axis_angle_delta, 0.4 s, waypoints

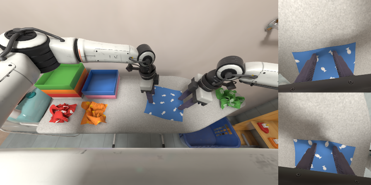R 385 -228 897, 5 21 -98, -97 25 0, 50. L 426 -72 897, -5 -20 -98, 97 -25 0, 50. Base. Head 0 55. Camera 142 0 1344, 57 0 -82, 0 -100 0

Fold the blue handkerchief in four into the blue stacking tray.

right position: 0.0 0.1 -0.5
left position: 0.0 -0.1 -0.6
base: 0.0 0.0 0.0
head: -0.1 -0.1
